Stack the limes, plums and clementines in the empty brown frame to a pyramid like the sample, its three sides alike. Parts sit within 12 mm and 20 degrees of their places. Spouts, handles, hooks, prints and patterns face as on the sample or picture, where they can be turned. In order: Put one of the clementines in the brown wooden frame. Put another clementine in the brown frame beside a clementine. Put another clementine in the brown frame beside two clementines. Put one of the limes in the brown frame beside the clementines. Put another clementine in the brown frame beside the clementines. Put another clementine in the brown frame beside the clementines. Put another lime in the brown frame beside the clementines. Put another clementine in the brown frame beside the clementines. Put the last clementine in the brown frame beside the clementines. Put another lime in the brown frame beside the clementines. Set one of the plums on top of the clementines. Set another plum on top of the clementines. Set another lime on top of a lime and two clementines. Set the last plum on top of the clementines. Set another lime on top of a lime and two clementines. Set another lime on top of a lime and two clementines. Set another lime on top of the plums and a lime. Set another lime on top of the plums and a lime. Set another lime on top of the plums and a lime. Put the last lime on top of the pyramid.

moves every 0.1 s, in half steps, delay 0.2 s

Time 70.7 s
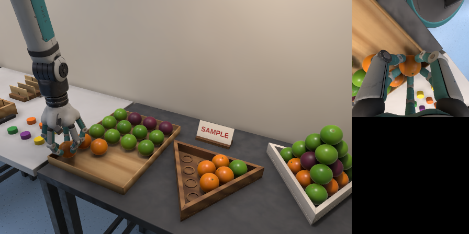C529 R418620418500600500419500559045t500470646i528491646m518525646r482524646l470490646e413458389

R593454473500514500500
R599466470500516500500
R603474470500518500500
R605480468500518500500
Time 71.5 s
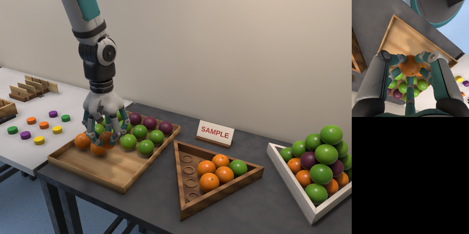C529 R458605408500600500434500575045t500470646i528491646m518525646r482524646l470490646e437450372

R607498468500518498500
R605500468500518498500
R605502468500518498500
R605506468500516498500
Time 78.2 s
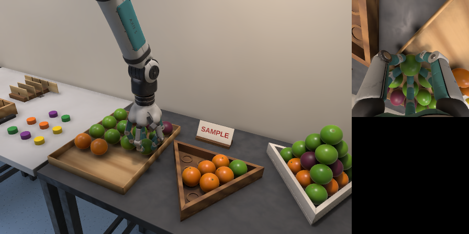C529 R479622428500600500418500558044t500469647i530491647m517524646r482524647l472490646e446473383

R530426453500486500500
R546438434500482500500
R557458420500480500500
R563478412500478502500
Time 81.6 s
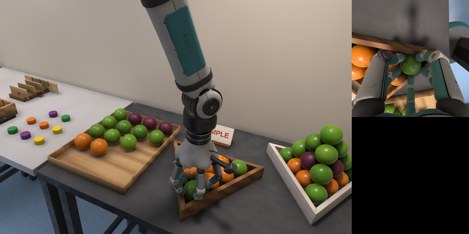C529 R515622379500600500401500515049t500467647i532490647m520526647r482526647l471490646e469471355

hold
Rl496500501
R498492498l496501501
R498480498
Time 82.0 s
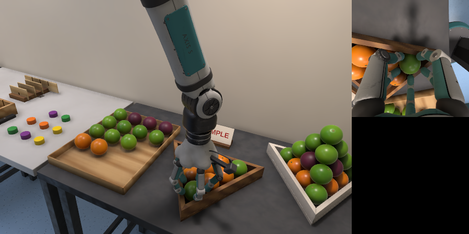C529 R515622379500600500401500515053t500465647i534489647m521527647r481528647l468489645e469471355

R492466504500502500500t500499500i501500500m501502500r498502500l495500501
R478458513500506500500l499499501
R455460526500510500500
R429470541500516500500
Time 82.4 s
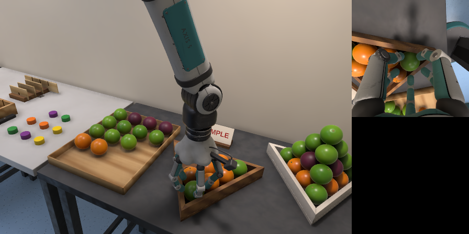C529 R513618380500600500401500516055t500464647i534489647m522528647r480529647l464490646e466466355

R412480553500522500500l501500500
R406486558500524500500
R406490556500524500500
R406494556500522502500
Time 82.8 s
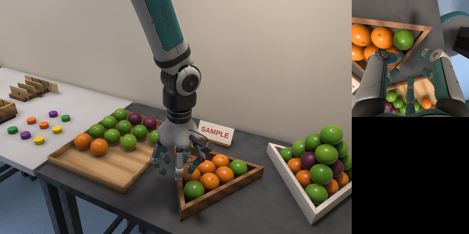C529 R498612389501600500404500529057t500464647i535489647m522529647r479530647l465489647e457459362

R406494556500522502500
R406496556500524500500
R408496555502524500500
R406496556502524502500
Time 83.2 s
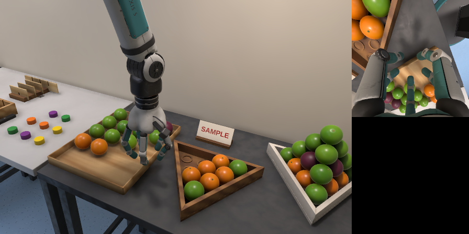C529 R478611401501600499410501544057t500464647i535489647m522529647r479530647l465489647e446456371

R408498555500524502500
R408500555500524502500
R406502556502522502500
R406502554502522500500
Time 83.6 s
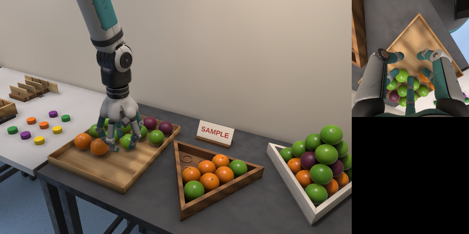C529 R458611414501600499420501560057t500464647i535489647m522529647r479530647l465489647e434455379

R408504553500524500500
R408506555500524502500
R416510551502522502500
R431516539502516502500
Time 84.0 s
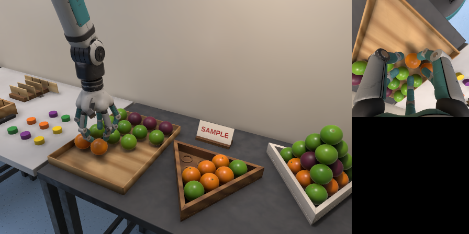C529 R438612426501600499431501573057t500464647i535489647m522529647r479530647l465489647e421457386

R453516526502512500500
R474514513
R490510502500502502500
R498504498
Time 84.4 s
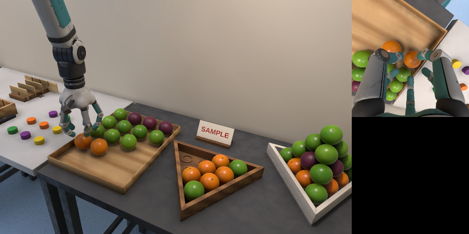C529 R424615434501600500440501580057t500464647i535489647m522529647r479530647l465489647e414461391

hold
R500498498
hold
R500508498
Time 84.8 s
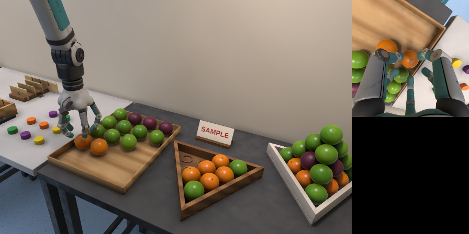C529 R424616434500600500440500580057t500464647i535489647m522529647r479530647l465489647e414462391

R502524500
R502534500
R502532498
R500524498t500505500i496501500m496496500r502497500l504501500
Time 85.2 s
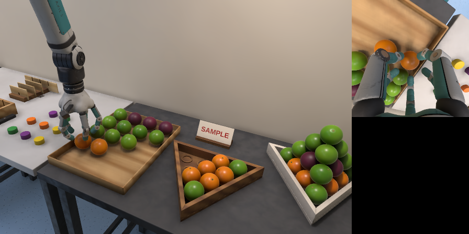C529 R424621435500600499440500580057t500464647i535489647m522529647r479530647l465489647e415465394

R500514498t500508500i493502500m494494500r504494500l507502500
R500508496t500511500i490503500m493492500r506491500l510503500
Rt500500499i489503500m499498500r506490500l511503500
Rt500505498i496501498m496494497r502496498l504501498
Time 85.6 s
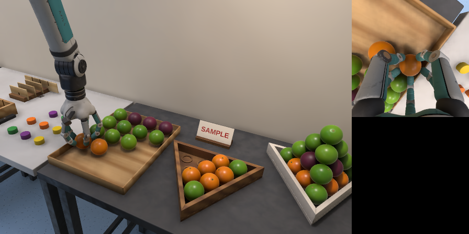C529 R424625435500600500440500580048t500469648i530490647m519526648r481526647l470490647e416468395

Rt500509496i491503495m492489494r506491495l509503495
Rt500514495i485505492m489485492r509487492l514505492
Ri485505492m489485492r509487492l515505492
Rt500513495i485505493l515505493
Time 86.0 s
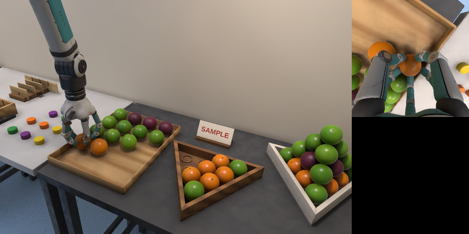C529 R424625435500600500440500580046t500469647i529490647m518525647r482525647l471491647e416469395

hold
Rt500512495m490485493
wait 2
R498492498
R500482498
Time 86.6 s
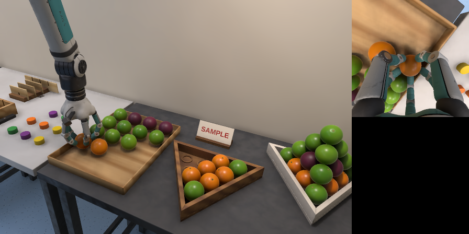C529 R424625435500600500440500580045t500470647i529491646m518525647r483525646l471491646e416469395

R502464496
R510446494
R536436489
R563436484
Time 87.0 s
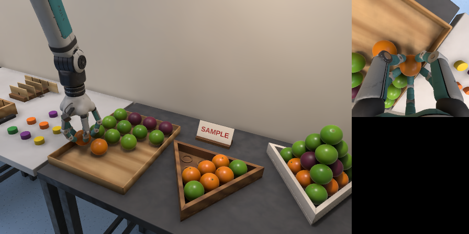C529 R425618435500600500440500580044t500470647i529491646m518525647r483525646l471491646e415463392

R589450479500502500500
R603466476
R609478476
R609484476
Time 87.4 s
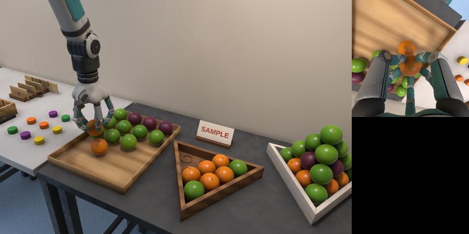C529 R442608431500600500441500581044t500470647i529491646m518525647r483525646l471491646e424456384

R609490474
R609494472500502498500
R609498474
R609500474
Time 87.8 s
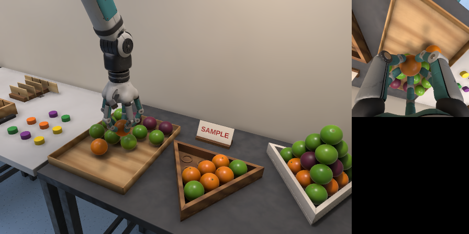C529 R466606426500600500441500581044t500470647i529491646m518525647r483525646l471491646e437458379

R609502474
R609502474
R609504474
R609506474500502498500
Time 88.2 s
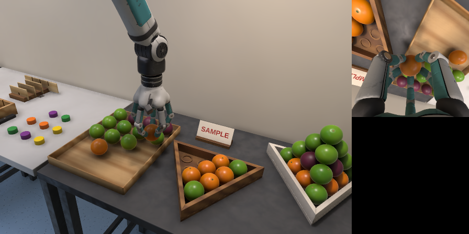C529 R490607422500600500441500581044t500470647i529491646m518525647r483525646l471491646e449463375

R609510474
R605512476
R589516479i485506493m491485493r508488494l515504494
R569518483
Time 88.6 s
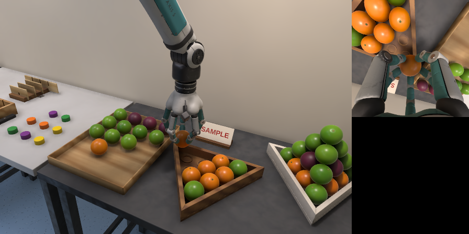C529 R513609417500600500442500582044t500470647i529491646m518525647r483525646l471491646e460473371

R542518488
R520514493
R506508496
R500500498
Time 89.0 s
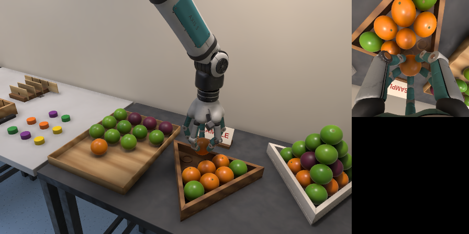C529 R524613415500600500442500582044t500470647i529491646m518525647r483525646l471491646e465480369

hold
hold
R500516498
R500534498502502500500
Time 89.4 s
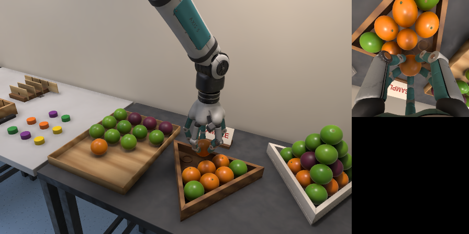C529 R524614415500600500442501582044t500470647i529491646m518525647r483525646l471491646e465481369

R498536498
R500526498t500509496i488504495m494488495r506491496l512503495
R500516498t500503499i496501499m498496499r502497499l504501499
R498510496t500499500i501500500m500501500r500501500l499500500
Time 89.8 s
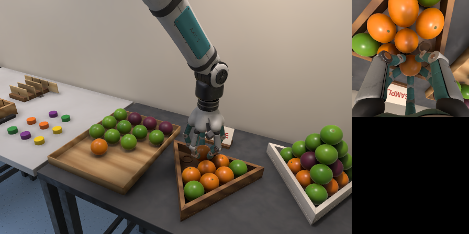C529 R524621415500600500443500582045t500470647i529491646m518525647r483525646l471491646e466486370

hold
Rt500499500m500500499r500500499
R500498498i501500500m500500499r500500499l499500500
Rt500497500i503499500m502502500r498502500l497499500
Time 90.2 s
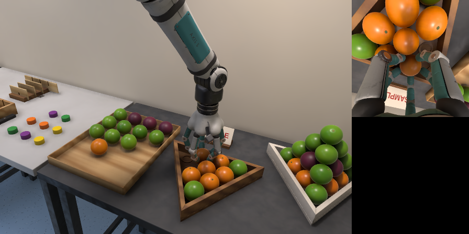C529 R524622415500600500443500582048t500469647i531491647m519526647r482526646l469490647e466487371

Rt500497500m502503500
Rt500497500
hold
Rt500498500
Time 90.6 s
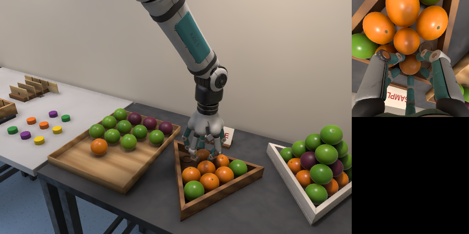C529 R524622415500600500443500582053t500466647i533490647m520529647r480528646l467490647e467487371

hold
R498486496l501500500
R494472498t500497500i501499500m501501500r499501500l499499500
R472456501
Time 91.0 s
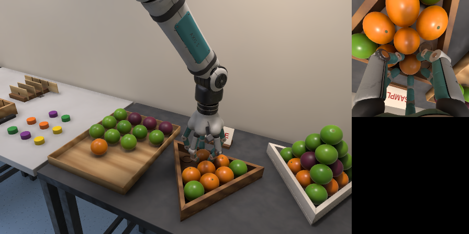C529 R524622415500600500443500582054t500465647i533490647m521529647r480528646l466490647e466486370

R446450506500498500500t500499500r499501500
R418456511t500501500r499501500
R400470514500498502500
R393482516500498502500
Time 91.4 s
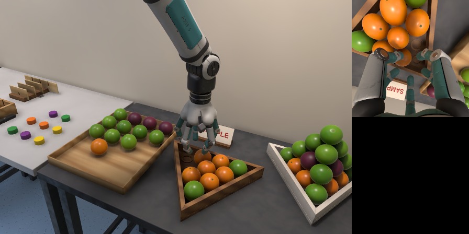C529 R514612416501600501442500582057t500463647i534489647m521530647r479529646l466489647e460474371

R391488516
R390492514500498500500
R390496514
R390498514500498502500
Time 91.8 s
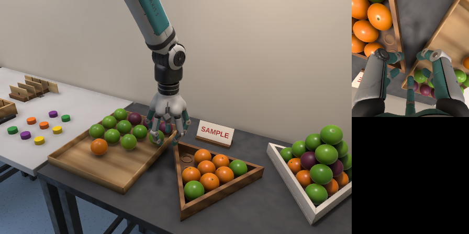C529 R490610420501600500441500581057t500464647i534489647m521530647r479530646l465489647e450464375

R392500514500498502500
R392502514500498502500
R390502514
R390506514500498500500
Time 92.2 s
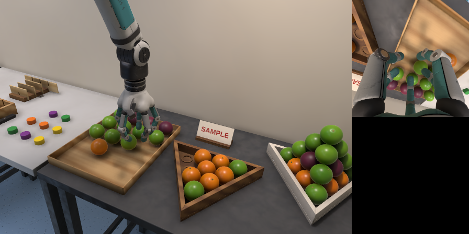C529 R467610423500600500440500580057t500464647i534489647m521530647r479530646l465489647e438459380

R396510514500496500500
R412516511
R432520507
R460518503
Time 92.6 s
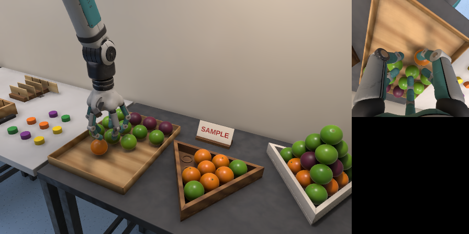C529 R445613426501600500439501579057t500464647i534489647m521530647r479530646l465489647e427458385

R480514501
R494508498
hold
hold
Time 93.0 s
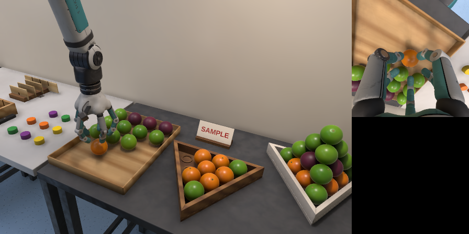C529 R439616427500600500439500579057t500464647i534489647m521530647r479530646l465489647e424460388

hold
hold
R502514498500494500500
R502532500500488500500
R502536500
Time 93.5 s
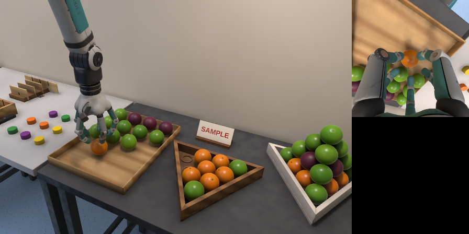C529 R439617427500600500437500578057t500464647i534489647m521530647r479530646l465489647e425461388

R500530498t500502500i498501500m499498500r500499500l502501500
R500520496t500506500i494502500m497495500r503496500l505502500
R500512496t500509500i491503500m495493500r505493500l508503500
Rt500510500i490503500m494491500r506491500l510503500
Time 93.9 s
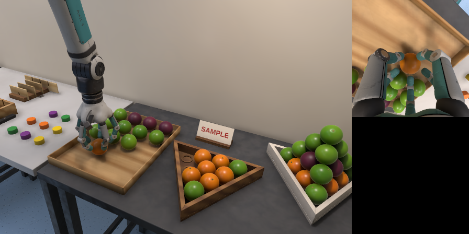C529 R440624427500600500434500575053t500466647i532489647m520528647r479528646l467489647e426467391

Rt500499500i500500499m499498500l501500500
R498502498t500505497i493502496m496494496r503496497l507502496
Rt500509495i486504493m492489493r506491494l513504493
Rt500513494i482506492m490487492r509489492l517505492
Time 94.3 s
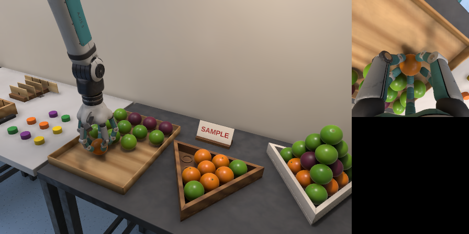C529 R440625427500600500434500576046t500469647i530490647m519525647r482525648l470490647e426467391

Rt500512495i483505493
Rr508489494
Ri485504494m491487494
hold
